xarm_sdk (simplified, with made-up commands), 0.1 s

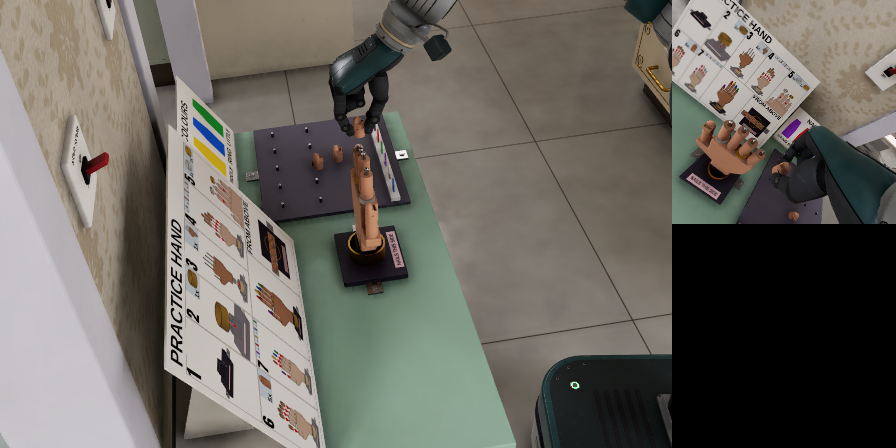R 562 -44 199, 1 -1 -100, 97 24 1, 1, tips 18 37 124, 16 61 125, 6 45 63, -10 43 56, -22 42 51. Base. Camera 527 902 905, 6 -72 -69, -100 -3 -6
arm.set_servo_cartesian([562.3, -44.0, 199.2, 179.4, 0.7, 103.8])
arm.set_gripper_position(9)
arm.move_thumb(18.1, 36.7, 124.1)
arm.move_index(16.3, 60.8, 125.1)
arm.move_middle(6.3, 44.6, 63.1)
arm.move_ring(-10.2, 42.8, 55.9)
arm.move_little(-21.8, 41.9, 51.2)
base.move(0.0, 0.0, 0.0)

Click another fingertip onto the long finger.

arm.set_servo_cartesian([560.1, -16.9, 216.7, 179.4, 0.7, 113.8])
arm.set_gripper_position(5)
arm.move_thumb(21.4, 64.9, 110.9)
arm.move_index(20.7, 32.9, 112.1)
arm.move_ring(-10.5, 42.2, 56.4)
arm.move_little(-21.1, 41.0, 51.8)
base.move(0.1, 0.0, 0.0)
